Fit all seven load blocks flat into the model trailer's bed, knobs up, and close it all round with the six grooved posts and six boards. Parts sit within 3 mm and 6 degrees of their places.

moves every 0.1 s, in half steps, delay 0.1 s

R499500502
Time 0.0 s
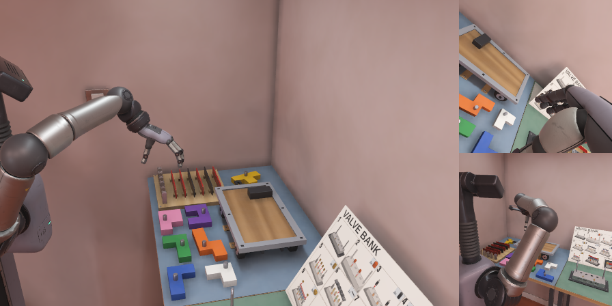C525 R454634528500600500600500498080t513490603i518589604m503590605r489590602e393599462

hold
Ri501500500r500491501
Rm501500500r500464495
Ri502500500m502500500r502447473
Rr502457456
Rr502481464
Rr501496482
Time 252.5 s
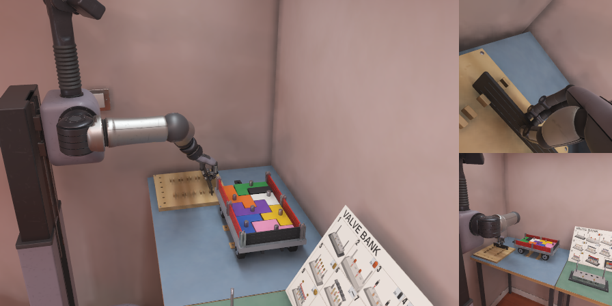C525 R481708641500600500598500521002t513531605i521545606m505545606r492534555e458627570

Rt501510497i499499499m500496498r500500498
Rt501514495i499497498m500494498
Ri499496498r500500497
Rt501511496m499493497
Rr500500498
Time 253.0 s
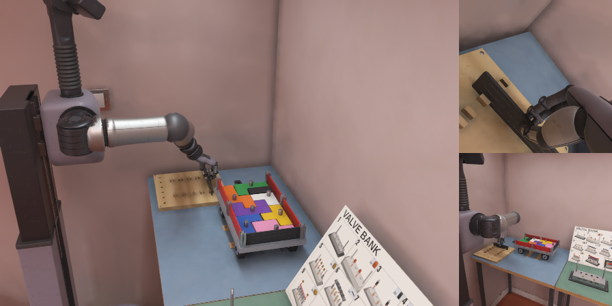C525 R481708641500600500598500521000t513533604i520545605m506545606r492534553e458627570

Rr500500498
hold
Rr500500498
R499496501
R499486501r500500498
R500472500501498499500
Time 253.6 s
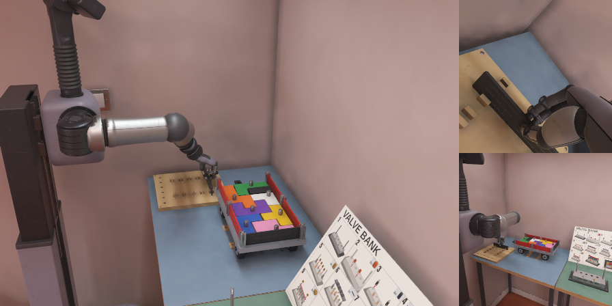C525 R481708642500600500598500521000t513533604i520545605m505545606r492534550e458627570

R505454491501488499500
R515442481501478499500r500501499
R524438474500466500500e519456438
R530444468500460500500
R530452465501456499500r500501499
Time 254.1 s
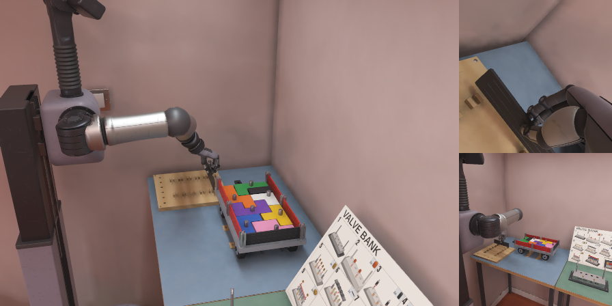C525 R484698639500600500594499534000t513533604i520546605m505544605r492535548e461618561

R530458465503456497500
R530462465501456499500
R531466466501454499500
R531468466501454499500
R531470466501454499500
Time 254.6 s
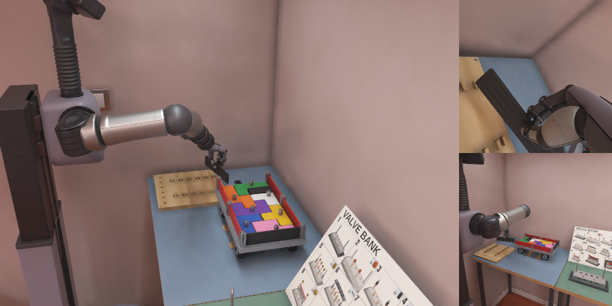C525 R491689631501600502577498563000t513533604i520546605m505544605r492536547e462612547

R531468466501456499500
R531470466501456499500e495482455
R531470466501456499500e497494456
R531472466501454499500e500516453
R533472468503454497500
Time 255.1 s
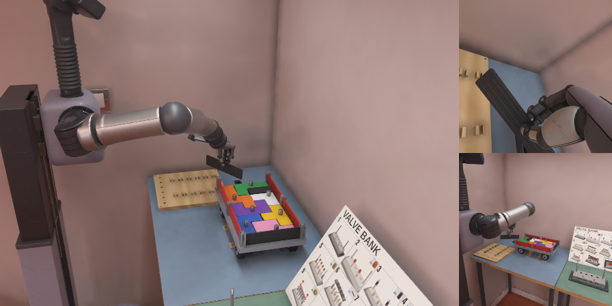C525 R497683624501600503553497585000t513533604i520546605m505544605r492536547e462609538

R531476466503454497500
R531476466501454499500
R531478466501454499500
R531478466503454500500
R531480466503454500500t501510497m499493496
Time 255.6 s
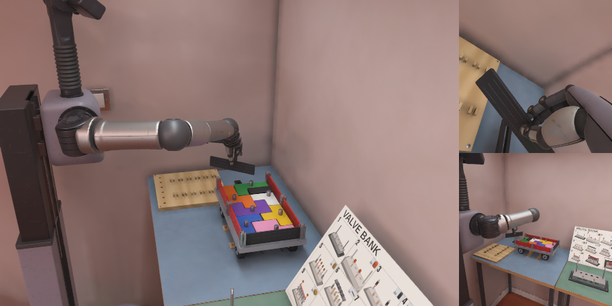C525 R506678616501600505519495598000t513533604i520546605m505544605r492536547e462619531

R530480465503454500500
R530484468501454499500
R527488471501458499500
R523494475501464499500
R516498482503472500500
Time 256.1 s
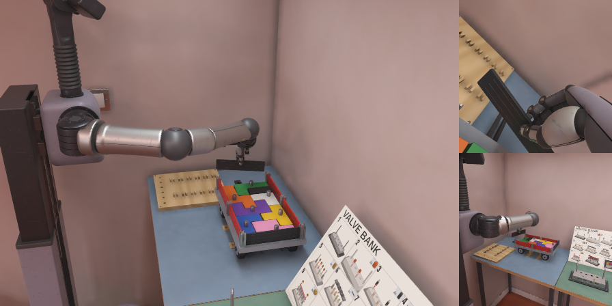C525 R512675608499600507487493599000t513533604i520546605m504544605r492536547e463625535

R508504488501482501500
R503504494500490500500
hold
hold
hold
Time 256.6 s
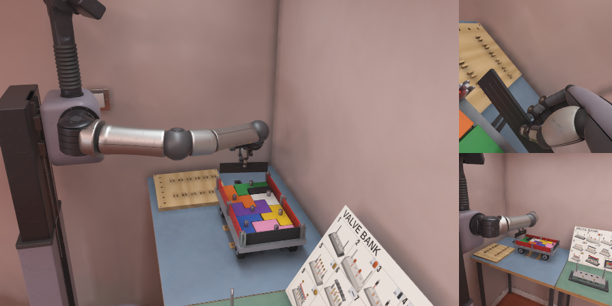C525 R514676607498600508478492597000t513533604i520546605m504544605r492536547e463626538

hold
hold
R497498503
Rt500510496
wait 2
R496498504496490496500
R496500507493480493500
R496500507493480493500
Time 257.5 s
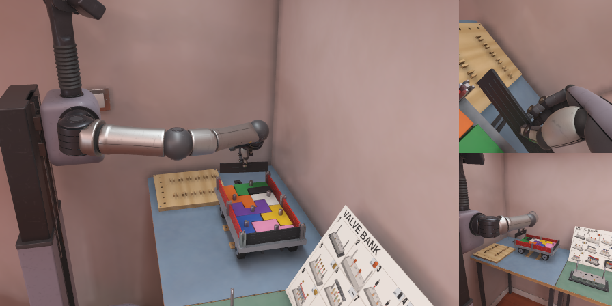C525 R514676607499600507476493597000t513532604i520546605m504544605r492536547e463626541

hold
hold
hold
hold
hold
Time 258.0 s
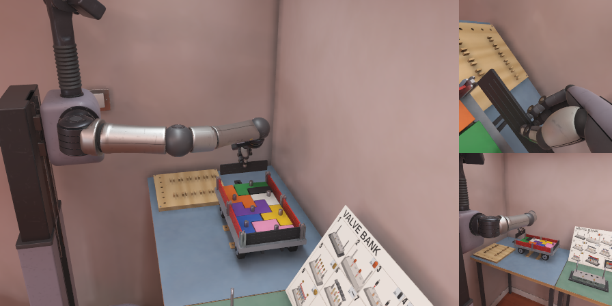C525 R514676608501600504469496595000t513532604i520546605m504544605r492536547e463626543

R497500500
R497502500500498500500
R497506500
R496510502
R497512503
R499512501
